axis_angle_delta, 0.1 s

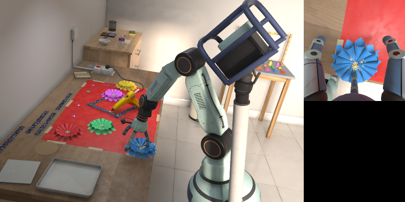R 355 -185 795, 20 5 -98, -24 -97 -10, 142, tips 0 -82 147, 71 41 146, -72 42 146. Base. Camera 222 1124 1722, 4 -89 -45, -99 -11 13

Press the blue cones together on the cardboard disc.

position: 0.7 0.1 -0.4; rotation: 0.06 -0.99 0.16 0.2; thumb: 0.0 0.0 0.0; middle: 0.1 0.0 0.0
